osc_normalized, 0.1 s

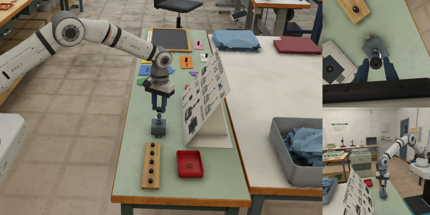R 672 310 112, 0 0 -100, -87 49 0, 31. Base. Camera 682 -992 877, 0 86 -50, 100 2 3

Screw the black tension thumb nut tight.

[-0.005, -0.002, -0.002, -0.001, 0.000, 0.310, 0.43, 0.000, 0.000, 0.000]
